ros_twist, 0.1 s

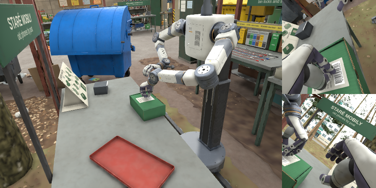R 398 -175 974, 71 28 -64, 60 24 76, 42, tips 14 18 124, 21 75 126, 4 75 125, -12 75 121, -28 78 109. L 472 -26 902, 2 -7 -100, -21 98 -7, 0, tips 10 -44 119, 21 -45 124, 3 -52 126, -12 -51 122, -27 -53 109. Base. Camera 931 1049 1499, -32 -84 -45, -92 38 -6

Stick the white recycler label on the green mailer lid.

right_twist: {linear: {x: 0.000, y: 0.000, z: 0.000}, angular: {x: 0.00, y: 0.00, z: 0.00}}
right_gripper: {position: 0.042}
right_thumb: {thumb_x: 0.000, thumb_y: 0.000, thumb_z: 0.000}
right_index: {index_x: 0.000, index_y: 0.000, index_z: 0.000}
right_middle: {middle_x: 0.000, middle_y: 0.000, middle_z: 0.000}
right_ring: {ring_x: 0.000, ring_y: 0.000, ring_z: 0.000}
right_little: {little_x: 0.000, little_y: 0.000, little_z: 0.000}
left_twist: {linear: {x: -0.003, y: -0.007, z: -0.035}, angular: {x: 0.00, y: 0.00, z: 0.00}}
left_gripper: {position: 0.000}
left_thumb: {thumb_x: 0.000, thumb_y: 0.000, thumb_z: 0.000}
left_index: {index_x: 0.000, index_y: 0.000, index_z: 0.000}
left_middle: {middle_x: 0.000, middle_y: 0.000, middle_z: 0.000}
left_ring: {ring_x: 0.000, ring_y: 0.000, ring_z: 0.000}
left_little: {little_x: 0.000, little_y: 0.000, little_z: 0.000}
cmd_vel: {linear: {x: 0.000, y: 0.000}, angular: {z: 0.00}}
